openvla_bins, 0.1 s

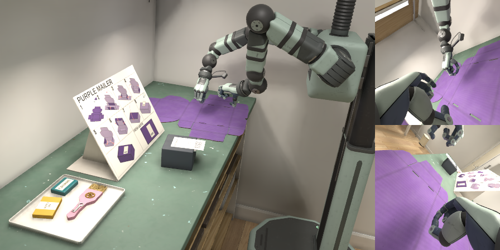R 66 -102 1826, -6 91 42, -39 36 -85, 0, tips 15 33 90, 16 42 91, 5 36 58, -9 35 51. L 159 -102 1643, -29 67 68, 69 64 -34, 30, tips 13 -10 91, 13 -69 92, 5 -37 63, -9 -34 56. Base. Camera 699, 7 -91 -41

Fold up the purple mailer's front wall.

128 128 128 128 128 128 0 128 128 128 128 128 128 128 128 128 128 128 128 140 137 138 124 130 130 94 128 128 128 128 128 128 128 128 128 128 128 128 128 128 128
